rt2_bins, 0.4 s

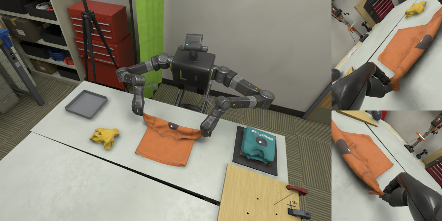R 536 -210 73, 3 0 -100, 93 37 3, 0, tips 15 42 125, 19 55 126, 5 47 126, -13 47 122, -27 49 110. L 535 216 74, 3 0 -100, -92 40 -2, 1, tips 16 -37 126, 20 -52 126, 4 -52 126, -12 -48 122, -27 -49 109. Base. Camera 1289 230 1026, -64 -23 -73, -36 93 2

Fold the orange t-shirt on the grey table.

0 110 128 113 128 132 128 255 128 128 128 128 128 128 128 128 128 128 128 128 128 128 128 110 128 113 128 131 128 255 128 128 128 128 128 128 128 128 128 128 128 128 128 128 128 128 128 128
